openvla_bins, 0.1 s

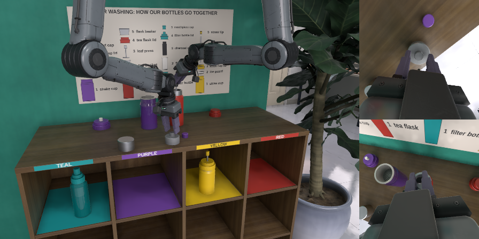R -17 -185 1290, -46 49 74, 76 -20 61, 16. L -32 40 1115, 13 87 47, 81 18 -55, 39. Base. Camera 1354, 0 -95 -32

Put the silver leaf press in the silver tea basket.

128 133 130 128 128 128 0 128 130 129 128 128 128 106 128 128 128
